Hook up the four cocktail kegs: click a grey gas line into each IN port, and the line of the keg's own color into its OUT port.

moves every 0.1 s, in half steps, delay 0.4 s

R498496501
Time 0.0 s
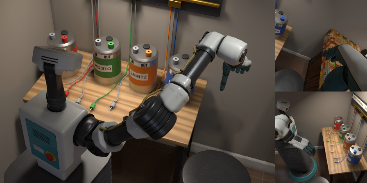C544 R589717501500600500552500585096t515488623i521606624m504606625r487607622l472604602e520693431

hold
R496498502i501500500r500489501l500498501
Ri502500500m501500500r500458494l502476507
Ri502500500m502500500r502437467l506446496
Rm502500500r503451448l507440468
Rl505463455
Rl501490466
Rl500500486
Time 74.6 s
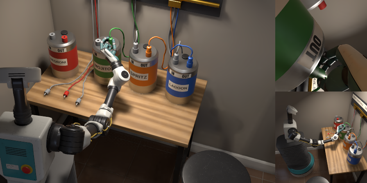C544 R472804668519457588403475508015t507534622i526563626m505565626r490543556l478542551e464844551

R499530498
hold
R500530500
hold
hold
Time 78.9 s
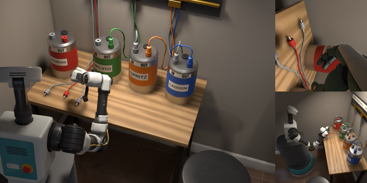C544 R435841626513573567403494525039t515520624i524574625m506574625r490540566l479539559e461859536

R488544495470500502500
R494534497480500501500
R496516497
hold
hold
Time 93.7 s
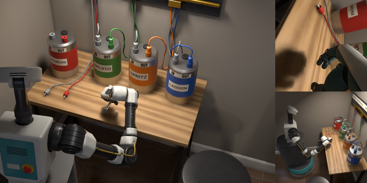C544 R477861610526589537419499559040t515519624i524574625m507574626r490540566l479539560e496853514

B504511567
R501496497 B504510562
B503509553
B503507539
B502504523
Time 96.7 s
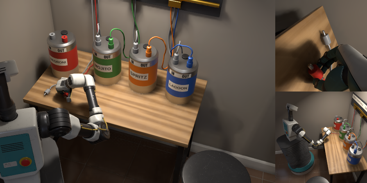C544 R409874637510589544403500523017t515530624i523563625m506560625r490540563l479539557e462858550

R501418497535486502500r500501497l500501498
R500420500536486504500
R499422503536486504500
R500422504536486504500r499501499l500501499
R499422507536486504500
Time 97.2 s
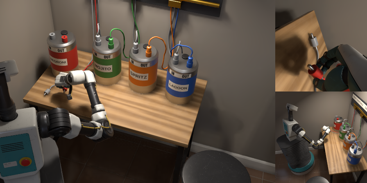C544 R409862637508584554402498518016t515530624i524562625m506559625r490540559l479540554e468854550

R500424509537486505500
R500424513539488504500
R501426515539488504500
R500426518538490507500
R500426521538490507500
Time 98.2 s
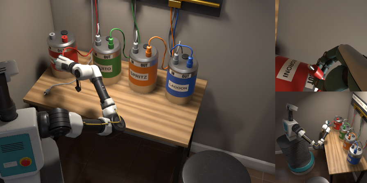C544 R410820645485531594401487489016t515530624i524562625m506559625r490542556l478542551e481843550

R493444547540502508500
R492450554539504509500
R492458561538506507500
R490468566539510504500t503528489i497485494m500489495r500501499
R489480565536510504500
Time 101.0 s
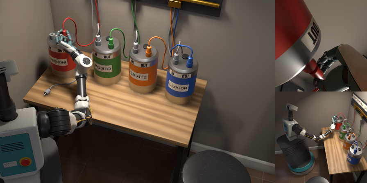C544 R408800679490452587402489483016t515530624i524563625m506560625r490543556l478542551e440851568

hold
R499516498497500504500t506533486i497481493m499485493
R500522500496500509500t506534485i496480492m499485492
R498528501494502510500i496480492
R498528501494502510500
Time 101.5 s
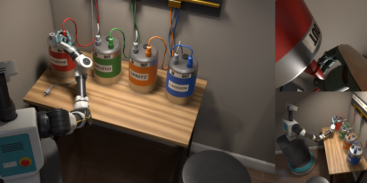C544 R407801679490451587402489483016t514530624i524563625m506560625r490543556l478542551e440851568

R498534501493500513500t509534485m501484492
R499538503492500511500t507534485i498482494m501483491
hold
R501534502494502501500
hold
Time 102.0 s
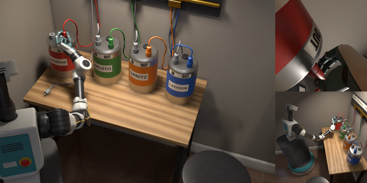C544 R407803679494452587403482483016t511531624i523562625m504560626r490543556l478542551e438853567

hold
R500514500497502495500
R500500500499502489500
R499488498500500487500
R498478496501500486500
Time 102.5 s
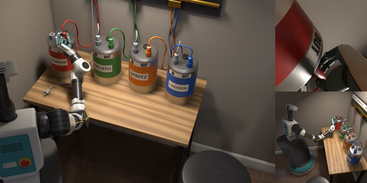C544 R407804679496452588404477483015t509532623i523563626m505562626r490543556l478542551e436853567

R498478496
hold
hold
R499486494t503524490i498487495m499488494
R499490494t500507498i499496499m500497499
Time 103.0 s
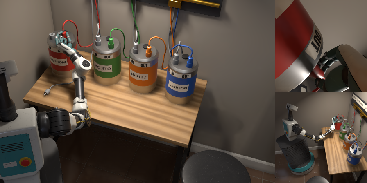C544 R407803680493453588403484483015t512532624i524563626m506561626r490543556l478542551e438853567

R497492495t499499500i500501500m500502500
R497492495t499497500i499503500m500504500
R499492485499500498500t499496500i499505500m500507500r500500501
R500496475496500500500t501488500i499512499m500513500r500499502l500500503
R500496470487498500500t501490500i500508499r500498506l501498505
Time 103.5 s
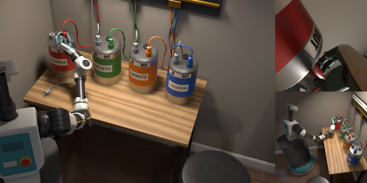C544 R407803679492453588402485483016t514531624i524564626m506560625r490543556l478542551e439853567

R498494470478496501500t502494500r500499504l501497504
R496490466470496500500t501499500l501498504
R494494463464496501500t501501500r500498503l500499503
R491494462462494500500i500499500r500498503l500500502
R489496463462494500500r500499503l500500502
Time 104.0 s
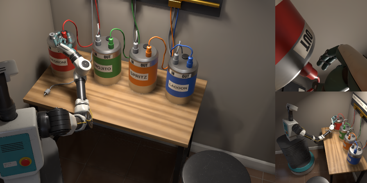C544 R407802675492456589403485483039t514520624i523574625m506573625r490541559l478541554e442855564

R487498462462494500500
R485500463462496500500
R483504464461496498500r500501501
R481506465461496498500r500501501
R480508466461498498500
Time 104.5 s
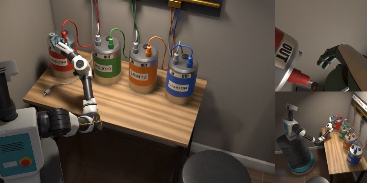C544 R406802667488484598403480485040t515519624i523574625m506575625r490539564l478539559e454853561

R478510467462498497500r500500501
R475514466461498496500
R475518466461500496500
R474522468461502496500
R472526469461504496500
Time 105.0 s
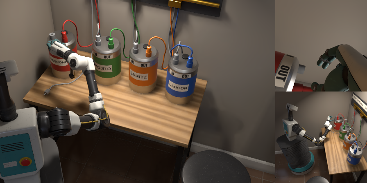C544 R402805659486517598403477490040t515520624i523574625m506575625r490540566l478539559e462848563

R471530470460506494500
R469534471463506495500
R470540473463508495500
R470544473463510495500
R469548476463512495500
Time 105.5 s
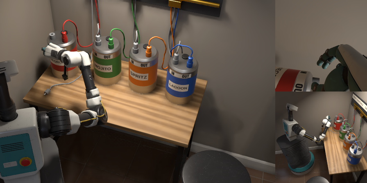C544 R396813651488549586402479499040t515520624i523574625m506575625r490540566l478539559e458846567

R471556479463514495500
R472562481466516495500
R475566484467516497500
R476570485467518497500
R481574490468520499500
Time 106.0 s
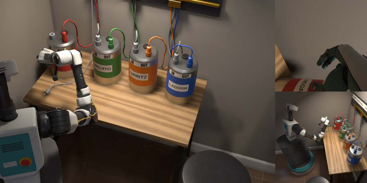C544 R389825644497574567402485513040t515520624i523574625m506575625r490540566l478539559e445848570

R483580493468520499500
R488582495470520500500
R491572496478514501500
R496552497489508501500
R499528498496504500500
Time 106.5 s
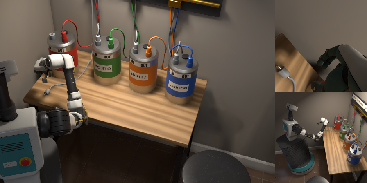C544 R383844639508591541405494531040t515520624i523574625m506575625r490540566l478539559e434853567

R499508498
hold
hold
hold
R500512500
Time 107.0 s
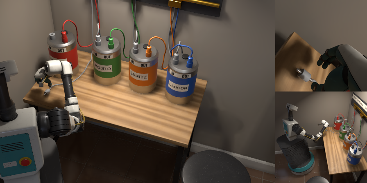C544 R382860638511596524409500542040t515520624i523574625m506575625r490540566l478539559e431857563

R500528504
R503542505498498501500
R501542506t500504500i500496500m500495500
R502538504
R501528502t500504500m500495500
R500516500t500503500i500497500m500495500
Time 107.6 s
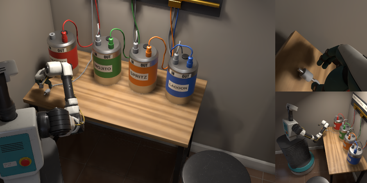C544 R382864639511596524409500542040t515520624i523574625m506575625r490540566l478539559e431858562

R500510500t500503500i500497500m500495500
Rt500503500i500497500m500495500
R499500498t500503500i500497500m500495500
Rt500503500i500497500m500495500
Rt500504500i500497500m500495500
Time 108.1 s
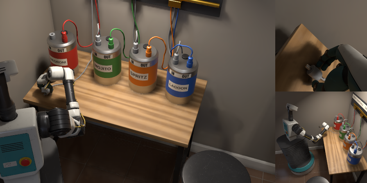C544 R382873640510597523409500541030t515524624i523569625m506568625r490540566l478539559e432860559

Rt500499500i500496500m500500499
hold
Rt500506499i500499500m500496499
Rt501518495i499496498m500491497r500500498l501500498
R499494498t501517496m500492498r500500497
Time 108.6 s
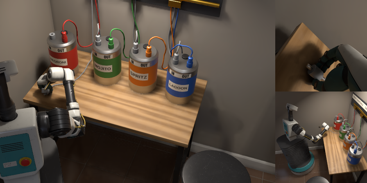C544 R382874641510597524409499541021t515527624i523565625m506562626r490540566l478539559e432860559

R499474498t501516496i499494498m500492497r500500497l501501497
R499448498504500498500t501518495i499492498m500491496r500500497
R499418498512498498500t502519494i499491497m500490495r500500497l501500498
R500396500523496497500t502520493i499490497m499488495r500500497l500500498
R499386503529494496500t502521493r500500497l500500498
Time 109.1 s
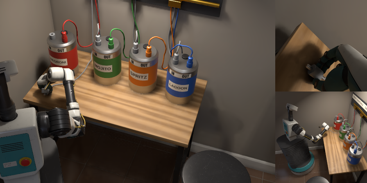C544 R382874640510597524409500541018t515529624i523564625m506561625r490540564l479539558e432860559

R501384506533494494500r500500497l500500498
R501386511534494496500t502522493i498489497r500501497l500501498
R503388514536494495500t502525491i498488496m500489494l500501498
R503390519538494496500t502527490i498487496m500488494
R504398520538494496500r500501499l500501499
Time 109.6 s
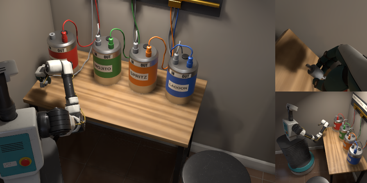C544 R383854641512592537408496539017t516530624i524563625m505559625r490540560l479540554e432856564

R506402524540494495500i497486495l500501499
R506410528539494493500
R506420533538494496500r499501499
R507428535538494496500
R508436536540494495500
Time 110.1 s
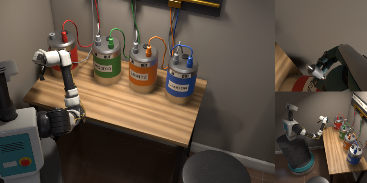C544 R384826647512576564406489531016t516530624i524563625m505559625r490541557l478541552e432849571

R506440537540494495500
R505448540540494495500
R506454542540494495500
R506464545540494495500
R505472543540492495500
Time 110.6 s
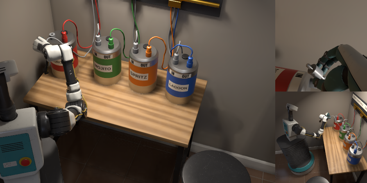C544 R386806657512549586404485522016t516530624i523563625m505558625r490542556l478542551e434844575

R503478544539492493500
R505482543539494493500
R503490544540494495500
R503496544540494495500
R503500539536494495500
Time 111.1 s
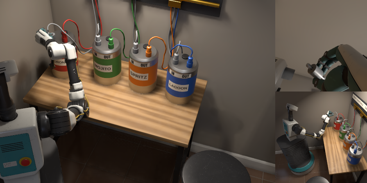C544 R387794669508517598402483511016t516530624i523563625m505558625r490542556l478542551e437844575

R503502532529496496500
R501504527521498498500
R500504521514500497500
R498500513508500498500t500526490r500501500
hold
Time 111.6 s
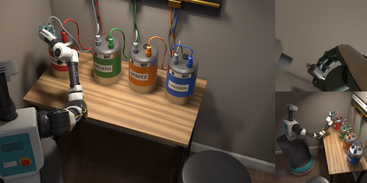C544 R389792681502484599401486500016t516530624i523564625m505558625r490542556l478542551e434845574

hold
hold
hold
R500506496497500490500
R500514496494498485500
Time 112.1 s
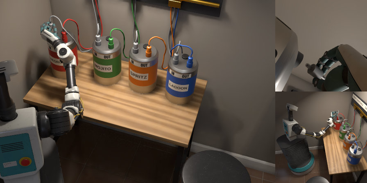C544 R389793686501474596401488497016t516530624i523564625m505558624r490543556l478542551e429845575

R503520496495498487500
R501520497
R498520496
R496516497
R499516498
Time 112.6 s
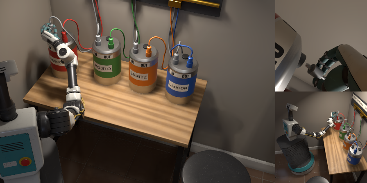C544 R389795686499476597400494497016t516530624i523563625m505558625r490543556l478542551e431845575

R499514498
R499512498
hold
hold
R500516500496500505500t503531487i498483494m500484492
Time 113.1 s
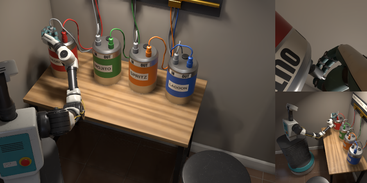C544 R389800685498476597400495497016t515530624i523564625m505559625r490543556l478542551e431847573

R499522503496500509500t503533486i498482494
R499528503495500512500i498482493m500483491
R499526503495500512500
R499532503494500510500t506532486i497482493m502482491
R500536504494500510500
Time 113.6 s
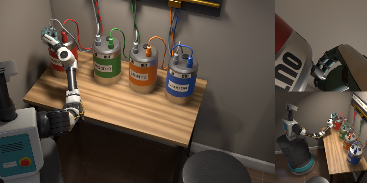C544 R389801685498476597400493497015t513531624i523563625m505559625r490543556l478542551e430847573

Rt509532485i498483494m502481491
R500538504494502501500
hold
hold
hold
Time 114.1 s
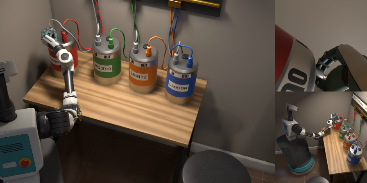C544 R389802686500476597402483496015t510532623i524563625m507562626r490543556l478542551e427849572

R504536503
R505536502
hold
R503538505
R502538504
R499538503
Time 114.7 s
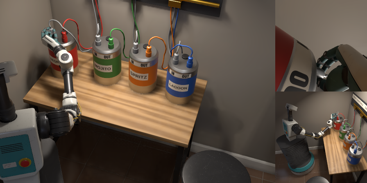C544 R389803686501476597402481496015t509534623i525564625m505563627r490543556l478542551e427849571

hold
R502538504
hold
hold
R506540503493500499500t511535482i496480491m500476487
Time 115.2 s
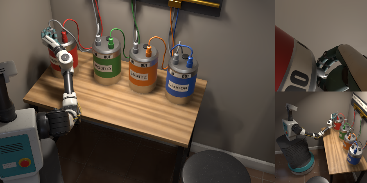C544 R389803685501476597402481496015t508534622i525564626m505564627r490543556l478542551e427850571

R507542505t511536481i495479491m500475486
R506544506
R502544508492502498500
R502544504i498477491m500473486
R502544499
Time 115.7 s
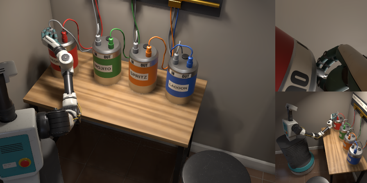C544 R389803685501476597402480496014t509535622i525565626m505564627r490543556l478542551e427850571

R503544501
R502540504
hold
hold
R501524502494500489500
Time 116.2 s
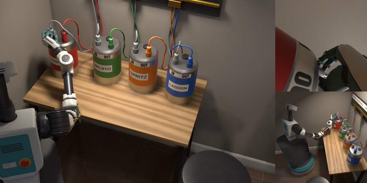C544 R390804685502476597402479496014t508536622i525565626m505565627r490543556l478542551e427850570

R500508500496500484500
R499494498497502481500
R500484496500502482500
R499482494
Rm499477488
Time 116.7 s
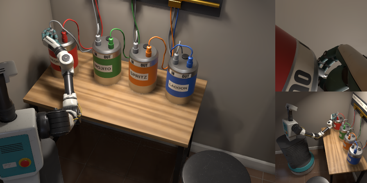C544 R390804685501476597402481496014t510535622i526565626m505564627r490543556l478542551e427850571

R499486494501498497500
hold
Rt504537480m498479489
R498492496t501520492i496488496m499489495
R498498496t499500500i499500500m499500500
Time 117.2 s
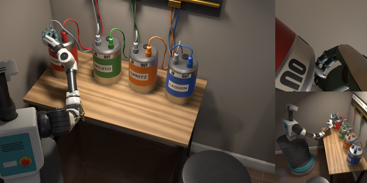C544 R390803685500477597401490498014t514534623i527565626m506561626r490543556l478542551e430849572

R498504496t497498500i500502500m498502500
Rt498497500i501504500m499504500
R498502492t498491500i500509499m500512499r500499502l500499501
R498498479t499487500i498509499m499513499r500499504l500500503
R500492462t500490501i497504500m499508500l500499503
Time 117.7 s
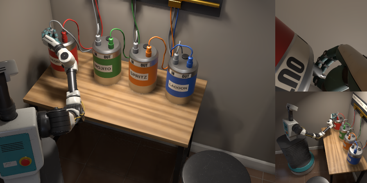C544 R390802685499477597401490497017t517532623i527567626m508562626r490543556l478542551e431849572

R500484444497496499500t501495501i498499500m499502500r500499506l501498506
R500480428495488498500t501499501i499498500
R502476413492480498500r500499504l500500503
R504472405490472498500r500500502l500500502
R505470402487470498500r500500502
